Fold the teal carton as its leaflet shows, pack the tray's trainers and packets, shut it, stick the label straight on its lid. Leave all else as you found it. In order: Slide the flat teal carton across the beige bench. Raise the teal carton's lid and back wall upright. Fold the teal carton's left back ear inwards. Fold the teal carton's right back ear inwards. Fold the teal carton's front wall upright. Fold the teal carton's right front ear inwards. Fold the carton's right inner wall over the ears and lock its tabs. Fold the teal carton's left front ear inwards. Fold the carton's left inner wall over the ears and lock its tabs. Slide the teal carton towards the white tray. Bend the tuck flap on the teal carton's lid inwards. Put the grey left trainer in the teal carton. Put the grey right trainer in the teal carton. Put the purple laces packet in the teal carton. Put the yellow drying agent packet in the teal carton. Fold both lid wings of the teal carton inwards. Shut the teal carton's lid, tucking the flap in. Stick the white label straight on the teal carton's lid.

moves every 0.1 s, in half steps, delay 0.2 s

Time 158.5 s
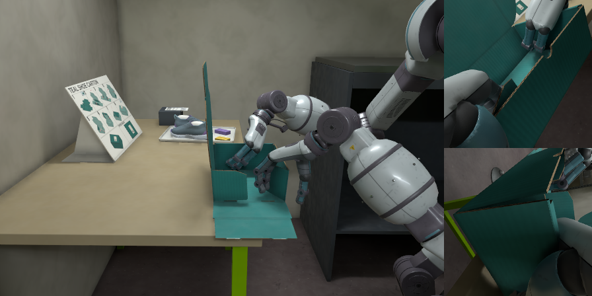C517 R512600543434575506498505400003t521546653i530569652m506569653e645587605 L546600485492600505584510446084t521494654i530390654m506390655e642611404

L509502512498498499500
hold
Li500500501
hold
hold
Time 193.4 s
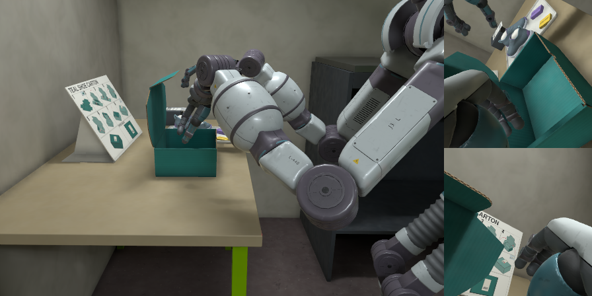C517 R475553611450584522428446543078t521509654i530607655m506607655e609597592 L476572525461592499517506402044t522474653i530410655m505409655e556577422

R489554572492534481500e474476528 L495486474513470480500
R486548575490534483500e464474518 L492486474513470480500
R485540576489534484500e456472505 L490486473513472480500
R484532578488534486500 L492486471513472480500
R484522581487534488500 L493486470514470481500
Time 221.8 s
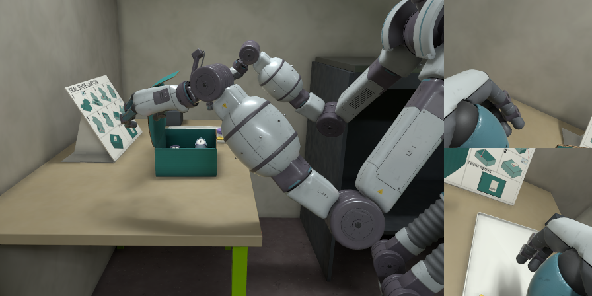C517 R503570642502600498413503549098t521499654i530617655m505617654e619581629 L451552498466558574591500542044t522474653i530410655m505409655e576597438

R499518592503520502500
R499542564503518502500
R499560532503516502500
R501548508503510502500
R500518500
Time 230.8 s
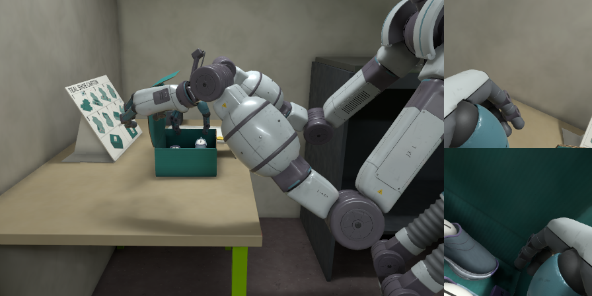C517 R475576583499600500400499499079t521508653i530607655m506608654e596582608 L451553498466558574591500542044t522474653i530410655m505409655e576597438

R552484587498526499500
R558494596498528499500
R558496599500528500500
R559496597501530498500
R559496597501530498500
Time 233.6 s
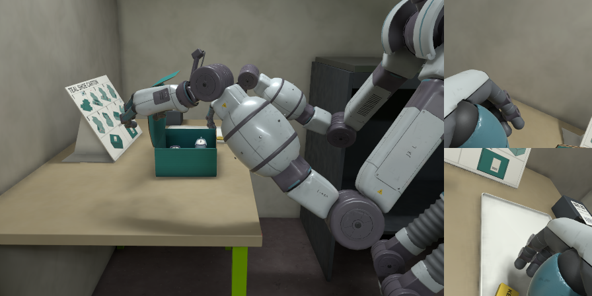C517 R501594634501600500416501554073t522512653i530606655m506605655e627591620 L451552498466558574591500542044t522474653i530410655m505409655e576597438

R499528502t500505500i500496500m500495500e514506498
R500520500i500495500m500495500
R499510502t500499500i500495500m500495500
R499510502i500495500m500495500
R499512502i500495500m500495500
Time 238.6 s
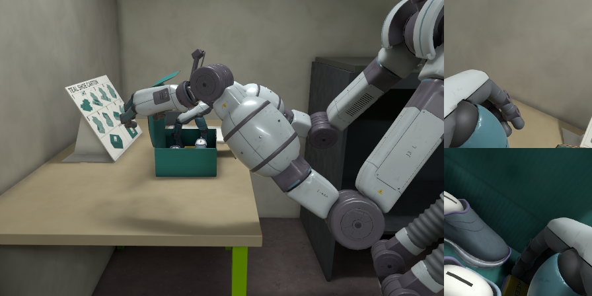C517 R473597583500600500400500498058t520512653i530590655m505590655e602588605 L451553498466558574591500542044t522474653i530410655m505409655e576597438

Rt501497500
Rt501501500
Rt500503500
Rt500504500
Rt500504500
hold
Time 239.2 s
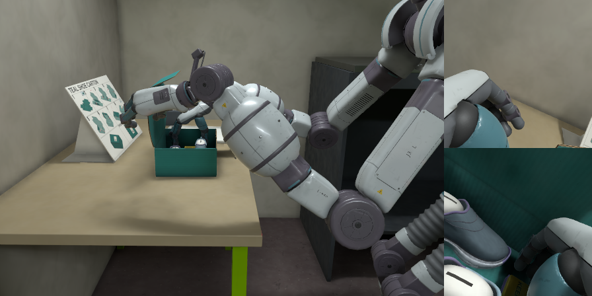C517 R472597583500600500400500498072t521511653i530603655m505603655e602588605 L451553498466558574591500542044t522474653i530410655m505409655e576597438

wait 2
R500482500t500498500i500503500m501503500
R500460500
R502434497
R507420498m500501500
R509408502498500499500t500499500
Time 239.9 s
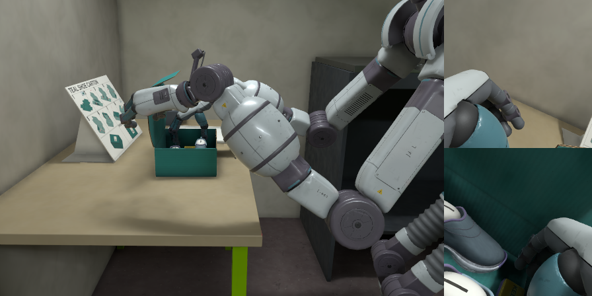C517 R473589583500600500400500498074t521511653i530606655m506606655e599586606 L451552498466558574591500542044t522474653i530410655m505409655e576597438

R510410507496502499500t500502500i500499500m500498500
R510430530486506499500t500506500i500495500m500495500
R509456557476510502500t500509500i500492500m500491500
R511474578469512502500t500511500i500490500m500490500
R512482584466514502500t500511500i500489500m500489500
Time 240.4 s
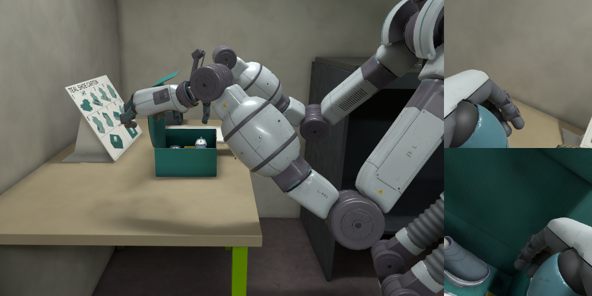C517 R475570588499600491400499502065t522516653i530601655m506601655e595581609 L451553497466558574591500542044t522474653i530410655m505409655e576597438

R509484584468516503500i500495500m500495500
R504484581468516503500t500502500i500495500m500495500
R493480575468514503500t500497500i500499500m500499500
R481476571468514506500t500501499i500496499m500498499
R469474567468514506500t500501500i500498500m500499500
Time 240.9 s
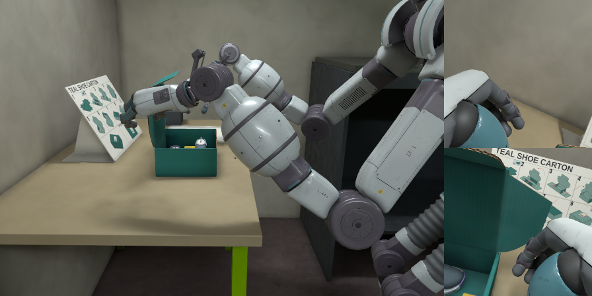C517 R476565608494592462401499515046t522524653i530591655m506590655e598580613 L451552498466558574591500542044t522474653i530410655m505409655e576597438

R460474560468516506500t500501500
R451472548470516507500t500504500i500497500m500498500
R445474536470516510500t500501500i501500500m499500500
R438474523469516512500t500501500i500501500
R433478512469516512500m500501500
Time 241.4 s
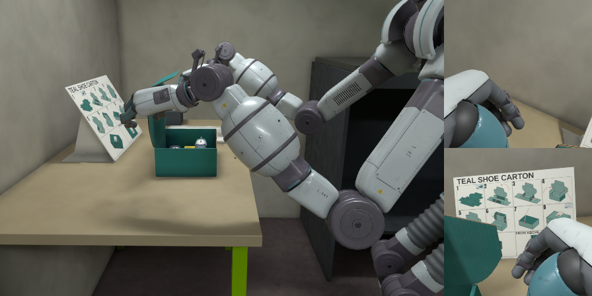C517 R465557621482577438404500527041t522527653i530587655m506589654e590575612 L451552498466558574591500542044t522474653i530410655m505409655e576597438

R430478507472516511500
R433478502474514511500
R457486500482510507500
hold
hold
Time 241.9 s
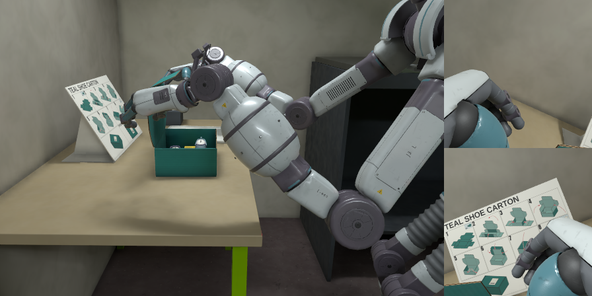C517 R448550622470558424407501538042t522527653i530589655m506590654e581570606 L450553498466558574591500542044t522474653i530410655m505409655e576597438

hold
hold
hold
R491498466t500503500i500496500m500497500 L496494535500498500500t500497500i500505500m500504500e487494510
R483496432t500504500i500497500m500499500 L494488568t500493500i500507500m500506500e474484508
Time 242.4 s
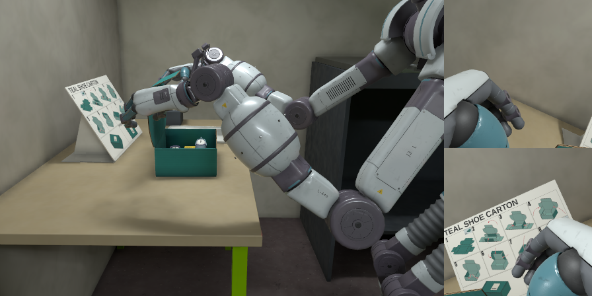C517 R448550622469557424408500539042t522527653i530589655m506589654e581570606 L451553498466558574591500542044t522474653i530410655m505409655e576597438

R485498426t501516497i500490498m500495499 L495490574500498500500t500495500i500507500e475486514
R495498444500502500500t500501500i500498500m500498500e509518482 L496496555t500495500i500506500m500506500e486492519
R503500460500504500500t499501500i500496500m500496500e520520497 L501500541500496500500t500496500m500505500e494498521
R506498469499506502500t499498502m500496501e520518503 L503496532502494501500t500496500e494498511
R503500482m500496500 L502500517t500495499i500504499m500502499e496498502
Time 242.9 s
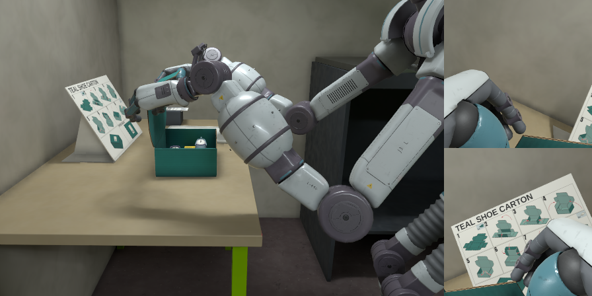C517 R446550608467558425408500540030t522534652i530583654m506585654e582574600 L449551512465558573590500544028t522467653i530419655m505418655e572594442

Rt501507499i500495499 L501500506500498500500t499498500i500500499e498498499
R498500499500500500500t502520494i500486496m500493497
Rt500502500i500499501m500497500 Li500502500m500501500
Rt499494502i500500502m500497501 Lt500496500m500504501
Ri500502502m500498501 L500500500t500495500i500504501
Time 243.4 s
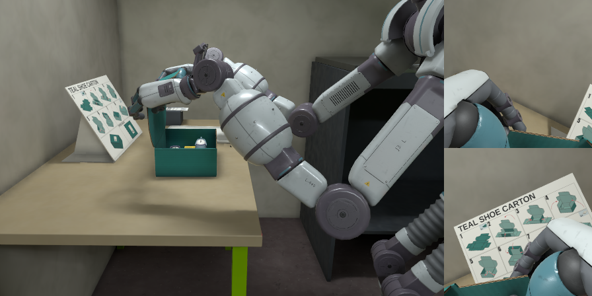C517 R446550605466557426409500542009t523546651i530572652m506577653e583576600 L450551514463558573589500546023t521464653i530421654m506420654e571594442

Ri500496500m500496500 Lt500494500i500504500m500505500
Ri500494500m500495500 Lt500495500i500505500m500506500
Rm500496500 Lt500495500i500506500m500506500
Ri500495500m500495500 Lt500495500i500505500m500506500
Ri500494500m500495500 Lt500497500i500506500m500506500
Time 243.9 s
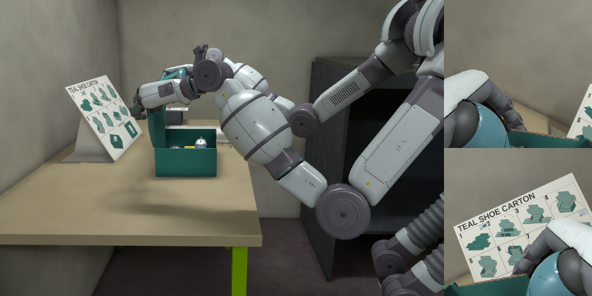C517 R447550606466557426409500542016t521536654i530571655m506573654e583576600 L450551514463558573589500546008t521457654i530428655m506428655e571594442

Rm500495500 Lt500498499i500503499m500502499
Rm500495500 Lt502485495i499509497m501505497
Rt500507498i500496498m500499499 Lt503471488i499516492m501509494
Rt502519495i500490496m500497498 Lt505462483i499521490m501513493
Rt503530490i499483492m500493496 Lt505465483m501513493
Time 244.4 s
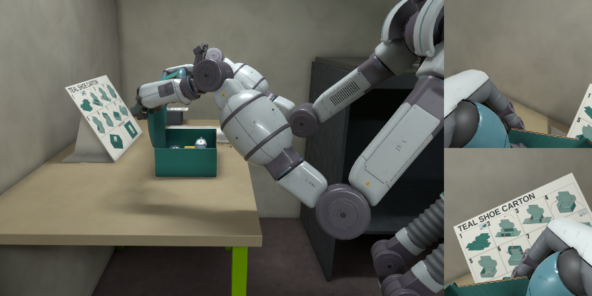C517 R447550606466557426409500542008t521537653i530564654m506567654e583576600 L450551515463558573589500545000t521453653i529436653m506430655e571594442

Rt504535485i499479489m501489494 Lt505465484i499520490m501513494
Rt504532486
Rt505532486i500477489m501488494
hold
hold
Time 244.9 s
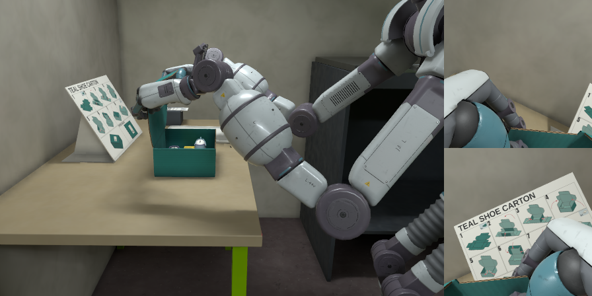C517 R447550605466557426409500542000t521545652i529561653m506566653e583576600 L450551515463558573589500545000t522452653i532436653m506431654e571594442

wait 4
R502498501 L501498498
hold
hold
hold
R511500498500516500500t503527489i499482491m500492496 L512498501500484500500t503472488i497516492m500510495e500500493
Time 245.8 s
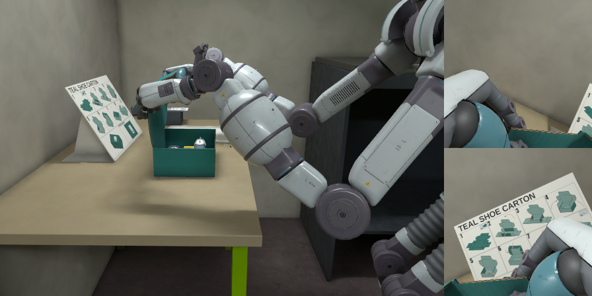C517 R447550605466557425409500542000t522544652i530560654m506565653e583576600 L450551515463558573589500545000t522452653i532436653m506431654e571594442

R522500497500532500500t502521493i499486494m500494497 L522498504500468500500t502478491i497512494m500508496e508506503
R534500495502540501500t502514496i500491496m500496498e550552480 L532498507500460500500t502485495i499508497m500506498e509508514
R536500492502540501500t502511497i500493497m501497498e555546494 L536498509500460500500t502488496i501506498m500505498e504504518
R536500489500538500500t502509498i500494498m501497499e547540488 L533500513500460500500t502491497i501504498m500505498e495498516
R534500485500536500500t501507498i499495498e539536482 L534500515500462500500t502492498e487494518
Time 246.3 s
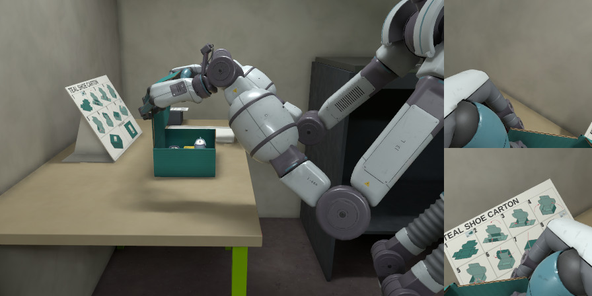C517 R452550605448557437422500563000t521543652i530561654m506567654e592585597 L455551515446557562575500566000t521453653i530435654m506429655e573595444

R534502478500534500500t501505499i499495498e538530489 L534502521500466497500t503494498i500503498e481488518
R536502472500530500500i499496498m500496498e541526499 L535502527500468497500i499503499m501506497e479486522
R537502468500528500500t501503499e537522498 L536502532500472500500t503495499e487492538
R535506467500524500500m500497498e529522484 L538504536500474500500t502496499i500503499m500505498e497500553
R533506463500518500500i500496498m500498499e526518489 L535506539500480497500i500503499
